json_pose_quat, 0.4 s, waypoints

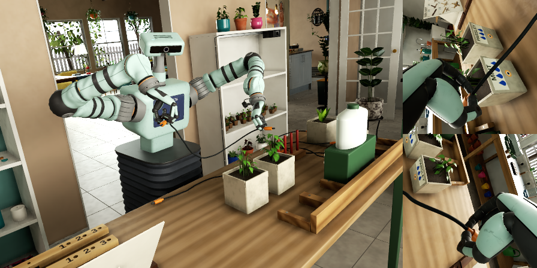R 497 -309 319, 1 -20 -98, 89 44 -8, 0, tips 14 28 91, 16 43 92, 6 38 53. L 565 125 192, 43 12 -89, -30 95 -1, 0, tips 14 -31 90, 16 -46 92, 5 -38 54. Base. Camera 1252 -897 564, -68 67 -29, 72 69 -9
{"right": {"position": [0.497, -0.309, 0.319], "rotation": [0.058, 0.522, 0.847, -0.082], "gripper": 0.000, "thumb": [0.014, 0.028, 0.091], "index": [0.016, 0.043, 0.092], "middle": [0.006, 0.038, 0.053]}, "left": {"position": [0.565, 0.125, 0.192], "rotation": [0.229, -0.147, 0.962, 0.029], "gripper": 0.000, "thumb": [0.014, -0.031, 0.090], "index": [0.016, -0.046, 0.092], "middle": [0.005, -0.038, 0.054]}, "base": [0.000, 0.000, 0.000]}

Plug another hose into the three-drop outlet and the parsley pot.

{"right": {"position": [0.494, -0.312, 0.319], "thumb": [0.015, 0.034, 0.089], "index": [0.017, 0.038, 0.089], "middle": [0.006, 0.038, 0.054]}, "left": {"position": [0.562, 0.123, 0.194], "thumb": [0.015, -0.035, 0.088], "index": [0.017, -0.041, 0.090], "middle": [0.005, -0.037, 0.053]}, "base": [0.015, 0.019, -0.013]}
